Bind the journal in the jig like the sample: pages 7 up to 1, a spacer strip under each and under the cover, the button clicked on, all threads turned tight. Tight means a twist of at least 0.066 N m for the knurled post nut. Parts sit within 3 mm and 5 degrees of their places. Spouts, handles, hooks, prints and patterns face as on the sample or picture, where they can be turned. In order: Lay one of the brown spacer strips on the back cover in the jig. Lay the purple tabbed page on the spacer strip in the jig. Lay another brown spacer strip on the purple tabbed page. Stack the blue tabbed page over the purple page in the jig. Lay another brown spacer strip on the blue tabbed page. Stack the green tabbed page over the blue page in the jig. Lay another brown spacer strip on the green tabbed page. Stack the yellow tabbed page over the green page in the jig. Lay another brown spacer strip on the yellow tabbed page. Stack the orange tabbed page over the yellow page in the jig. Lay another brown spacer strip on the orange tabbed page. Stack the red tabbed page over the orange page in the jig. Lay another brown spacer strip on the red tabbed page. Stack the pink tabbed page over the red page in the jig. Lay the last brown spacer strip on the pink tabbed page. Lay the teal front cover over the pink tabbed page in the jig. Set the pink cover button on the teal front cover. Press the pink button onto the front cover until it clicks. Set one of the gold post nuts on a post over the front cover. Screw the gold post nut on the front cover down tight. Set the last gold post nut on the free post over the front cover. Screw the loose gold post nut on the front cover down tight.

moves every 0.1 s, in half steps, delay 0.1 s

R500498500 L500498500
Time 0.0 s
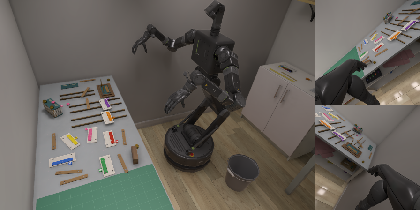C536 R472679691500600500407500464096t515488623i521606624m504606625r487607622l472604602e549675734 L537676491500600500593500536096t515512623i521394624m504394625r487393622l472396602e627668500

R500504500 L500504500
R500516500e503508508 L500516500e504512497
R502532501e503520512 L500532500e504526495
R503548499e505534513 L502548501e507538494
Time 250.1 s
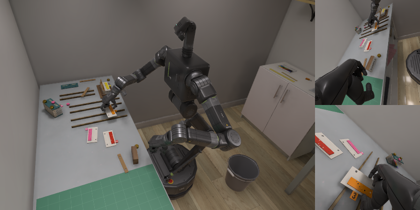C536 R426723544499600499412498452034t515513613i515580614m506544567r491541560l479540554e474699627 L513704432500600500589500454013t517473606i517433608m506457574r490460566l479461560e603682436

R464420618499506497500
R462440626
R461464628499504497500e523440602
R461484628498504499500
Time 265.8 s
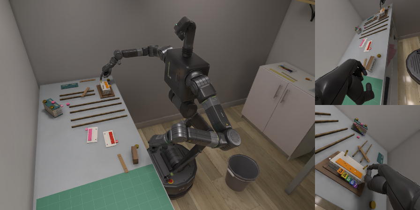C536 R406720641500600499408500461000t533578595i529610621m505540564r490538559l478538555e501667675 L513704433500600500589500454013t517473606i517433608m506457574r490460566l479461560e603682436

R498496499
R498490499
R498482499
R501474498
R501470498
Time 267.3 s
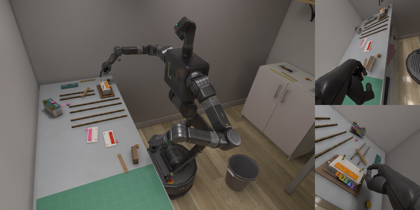C536 R406713641500600499408500461000t533577596i528610621m505540564r490538559l478538555e501665676 L513704433500600500589500454013t517473606i517433608m506457574r490460566l479461560e603682436

Rt489431528i491496502m501502507r500501503l501501502
Rt486431513i492496501m501501506r500502506l501501503
Rt487449499i495497500m500502505r500502505l501500502
Ri497500500m500502504l500500502
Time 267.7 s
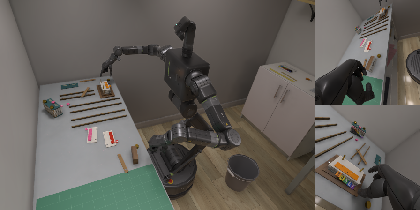C536 R406713641500600499408500461054t521505627i517606624m506542571r490539563l479538557e501665676 L513704433500600500589500454013t517473606i517433608m506457574r490460566l479461560e603682436

hold
Rr500501501
Rl500501501
hold
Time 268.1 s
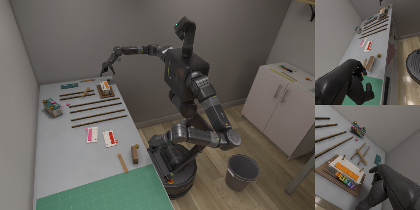C536 R406713641500600499408500461072t515488623i515606624m506544575r490540566l478538559e501665676 L513704433500600500589500454013t517473606i517433608m506457574r490460566l479461560e603682436

Re502526492
Re502552481
Re501566474
Re499562471
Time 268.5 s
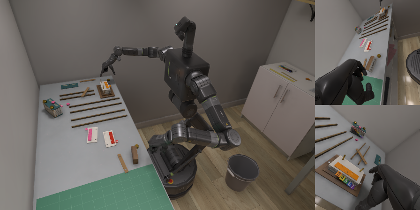C536 R406713641500600499408499461072t515488623i515606624m506544575r490541566l478539559e502674673 L513704433500600500589500454013t517473606i517433608m506457574r490460566l479461560e603682436

Re496560467
R495496496t500508501i500497501e491552467
R488488492502504501500t500513501i500491502e484528477
R476476484502508501500t500514500i500489502
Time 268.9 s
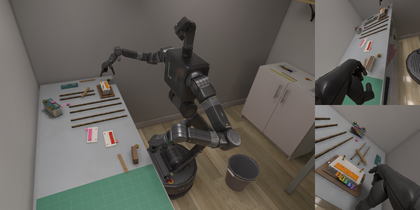C536 R405712641500600500408499462063t515495624i516602625m506544575r490541566l478539559e500684667 L513704433500600500589500454013t517473606i517433608m506457574r490460566l479461560e603682436

R456468470500516500500t500512494i500488500
R435470456500524500500t500512488i500489494
R412480443500532500500t501511484i500489488
R399492434499536502500t501510488i501488484e404508428
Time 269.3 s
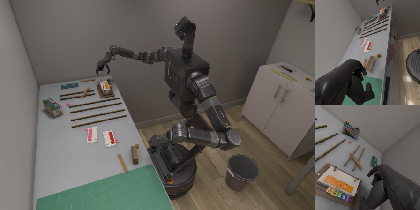C536 R393707633500600500403500477037t516512613i516585620m506544575r490541566l478539559e488680663 L513704433500600500589500454013t517473606i517433608m506457574r490460566l479461560e603682436

R390500428499540502500t501511493i501490488
R394504425499540502500t501510498i501490494
R408514436501534503500t501511499i501491498
R427530448501526503500t501507500i501492500
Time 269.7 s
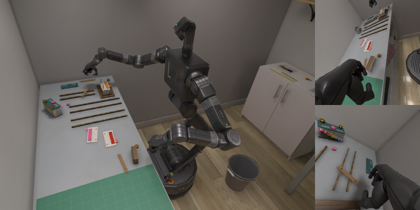C536 R373707620499600499400499503018t517525607i517571608m506544575r490541566l478539559e469682643 L513704433501600500589499454013t517473606i517433608m506457574r490460566l479461560e603682436

R450552465501518503500t499497499i500499499m500500498r500500499l501500499
R470564479501512503500t499493500i500498500m500500499r499500500l501500500
R488568492t500499500i500496500
R497560496m500500501l500500501
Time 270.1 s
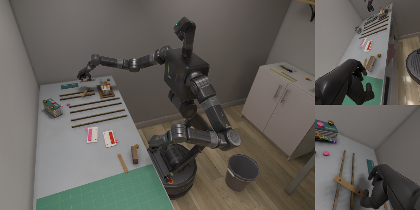C536 R365719614498600500401498512018t517523607i517567608m506544573r490540566l479539559e465685633 L513704432501600500589500454013t517473606i517433608m506457574r490460566l479461560e603682436

R501548498t500504500
R502532501t500504500
R502520501t500501499i500498499
R500514500t500502499i500497499m500500497r500500497l500500498
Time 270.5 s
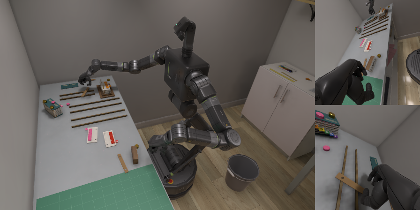C536 R365727614498600500401498512011t517528606i518564608m506544574r490540566l479539560e466687632 L513704433501600500589500454013t517473606i517433608m506457574r490460566l479461560e603682436

R500508500t500501500i500500501m499500500r501500500l501500500
R502506501t500502500i500499500m500500499r500500499l500500499
Ri500502500m500500502r500500501l500500501
Ri500501500r500500501
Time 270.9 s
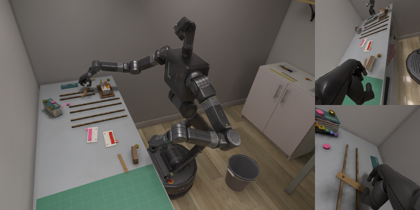C536 R365728614498600500401498512009t517530606i518564607m506544574r490540565l478539559e466688632 L513704433501600500589500454013t517473606i517433608m506457574r490460566l479461560e603682436

hold
R500498500
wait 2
R499498493t500497501i499503500
R500498482
R499502469500498500500
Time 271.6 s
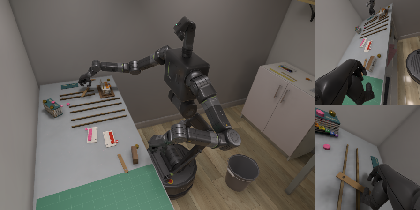C536 R365728613498600500401498512012t517528607i517566608m506544574r490540566l478539559e466688631 L513704433501600500589500454013t517473606i517433608m506457574r490460566l479461560e603682436

R499506460
R500514462501498498500
R501522470
R501532483
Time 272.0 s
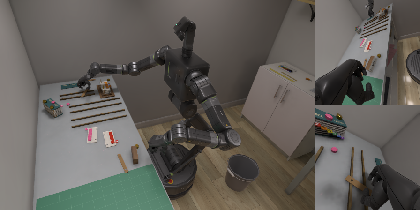C536 R365731606499600500401499511013t517527607i517567608m506544574r490540566l478539559e465689627 L513704432501600500589500454013t517473606i517433608m506457574r490460566l479461560e603682436

R501536494
R500536500
R501530503
R502522501
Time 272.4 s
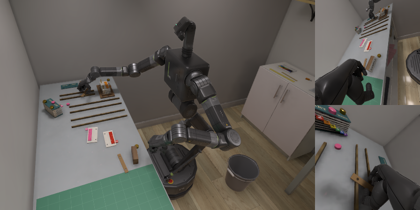C536 R365738605499600500401499511013t517527607i517567608m506544574r490540566l478539559e465691625 L513704432501600500589500454013t517473606i517433608m506457574r490460566l479461560e603682436

R500510500
R500504500
hold
hold
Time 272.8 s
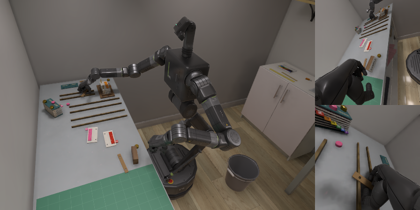C536 R365740605499600500401499511013t517527607i517567608m506544574r490540566l478539559e465691624 L513704432501600500589500454013t517473606i517433608m506457574r490460566l479461560e603682436

Rt500503500i500497500
Rt501505500i501495500
Ri501495500
Ri500495500
Rt500497499i500499499
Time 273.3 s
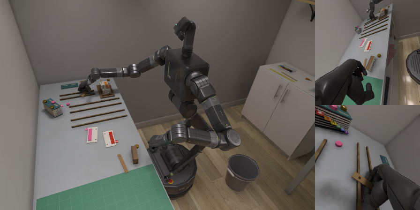C536 R365740605499600500401499511007t518531607i518563608m506544574r490540566l478539559e465691624 L513704432501600500589500454013t517473606i517433608m506457574r490460566l479461560e603682436

R500498500t500500498i501497498m500500498r500500498l501500499
Rm500500497r500500497l501500497
R500494500t500503499m500500497
R500488500i500498500m500500497r500500497l500500497
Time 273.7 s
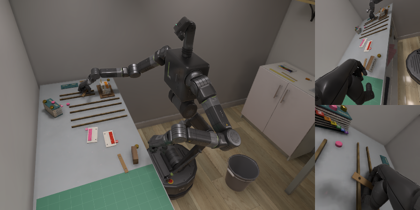C536 R365740604499600500401499511007t518530606i519561607m506544572r490540564l479539557e465691624 L513704432501600500589500454013t517473606i517433608m506457574r490460566l479461560e603682436

R499476502m500500497r500500497
R499466502t500502499i500497499m500500497r500500497l500501498
R500462500i500496498m500500497r500501498
R502462501r500501498l500501499
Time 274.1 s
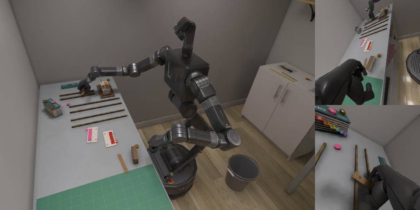C536 R365734604498600500401498511006t518532606i518562608m506544568r490541560l479540555e465690625 L513704432501600500589500454013t517473606i517433608m506457574r490460566l479461560e603682436

R502472501
R501480503
R500492500
hold
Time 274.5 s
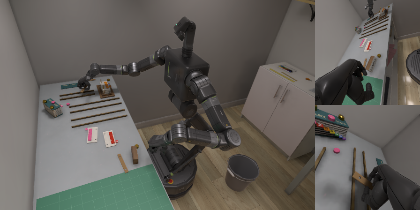C536 R365730605499600500401498511006t518532606i518562608m506544567r490541559l478540554e465689626 L513704432501600500589500454013t517473606i517433608m506457574r490460566l479461560e603682436

hold
hold
R512488503498494499500
R527472508498488499500
R551446518500478500500
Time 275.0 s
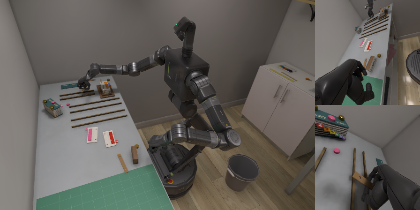C536 R366728605499600500400499508006t518532606i518562608m506544567r490541559l478540554e466689629 L513704432501600500589500454013t517473606i517433608m506457574r490460566l479461560e603682436

R574426526500470500500
R599422534500460500500e559482612
R615434537499452497500
R611470533499452497500
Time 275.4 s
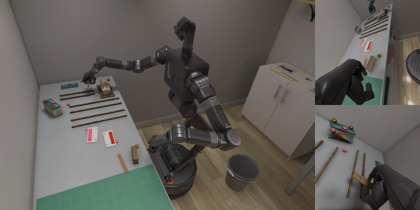C536 R382715610498600500401498486006t518532606i518562608m506544567r490541559l478540554e477686649 L513704432501600500589500454013t517473606i517433608m506457574r490460566l479461560e603682436

R592502526499460497500
R563526517499472497500
R539528512499482497500
R515524505
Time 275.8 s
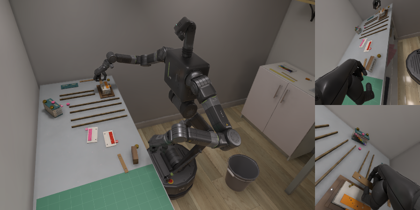C536 R399716615499600500408499462006t518532606i518562608m506544567r490541559l478540554e489684661 L513704433500600500589500454013t517473606i517433608m506457574r490460566l479461560e603682436

R504516502
R500512500
hold
hold
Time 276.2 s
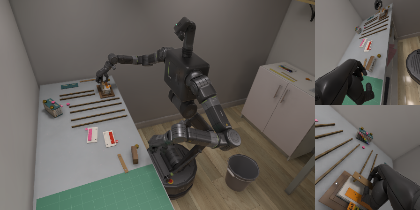C536 R400719615500600499408500460006t518532606i518562608m506544567r490541559l478540554e490685661 L513704433500600500589500454013t517473606i517433608m506457574r490460566l479461560e603682436

R498500499
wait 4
R498498499
R496498498498500499500
R496500498
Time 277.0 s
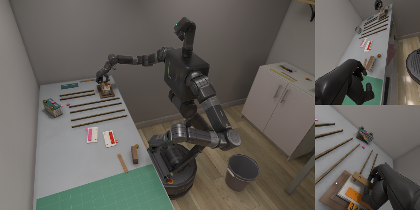C536 R400719615500600499408500460006t518532606i518562608m506544567r490541559l478540554e490685661 L513704433500600500589500454013t517473606i517433608m506457574r490460566l479461560e603682436

R498504499
R498508499
R496510498
R495510496
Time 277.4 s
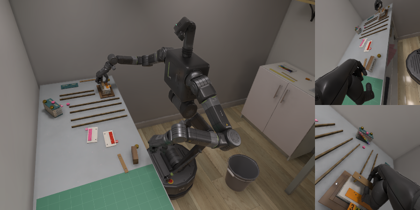C536 R400720615500600499408500460006t518532606i518562608m506544567r490541559l478540554e490685660 L513704433500600500589500454013t517473606i517433608m506457574r490460566l479461560e603682436

R497506496
R500504500
R504502502
R504502502
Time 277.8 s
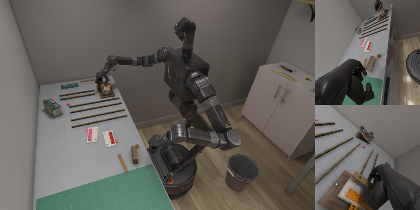C536 R400722615500600498408500460006t518532606i518562608m506544567r490541559l478540554e490686660 L513704433500600500589500454013t517473606i517433608m506457574r490460566l479461560e603682436

R502502501
R498502499
R498504499
R498504499
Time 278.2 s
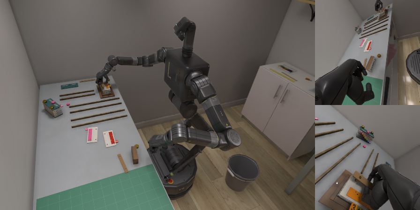C536 R400722615500600499408500460006t518532606i518562608m506544567r490541559l478540554e490686660 L513704433500600500589500454013t517473606i517433608m506457574r490460566l479461560e603682436

hold
hold
hold
hold
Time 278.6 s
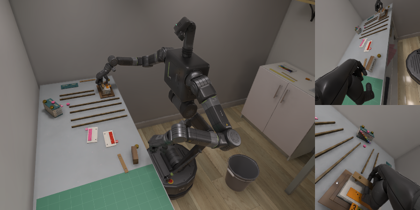C536 R400723615500600499408500460006t518532606i518562608m506544567r490541559l478540554e490686660 L513704433500600500589500454013t517473606i517433608m506457574r490460566l479461560e603682436

R498502499
R500506500
R500512500502500501500
R500518500
R498522499
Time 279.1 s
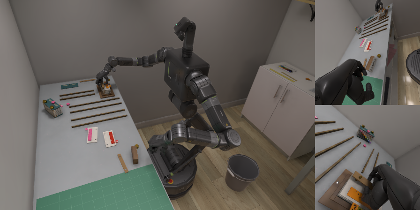C536 R400724615500600499408500460006t518532606i518562608m506544567r490541559l478540554e491687660 L513704433500600500589500454013t517473606i517433608m506457574r490460566l479461560e603682436

R498518499
R500510500t500501500
R500504500t500501500i500499499
Rt500499500i500501500
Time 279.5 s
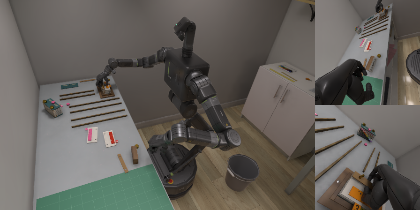C536 R400727615500600499408500460006t518532606i518562608m506544567r490541559l478540554e491688659 L513704433500600500589500454013t517473606i517433608m506457574r490460566l479461560e603682436

Rt500498500i500501500
Rt500497501i500502500
Rt500496501i500502500
Rt500496501i500502500
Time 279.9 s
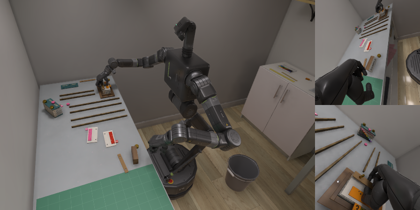C536 R400727615500600499408500460008t518531605i518564608m506544567r490541559l478540554e491688659 L513704433500600500589500454013t517473606i517433608m506457574r490460566l479461560e603682436

Rt500496501
Rt500496501
hold
hold
Rt500497502
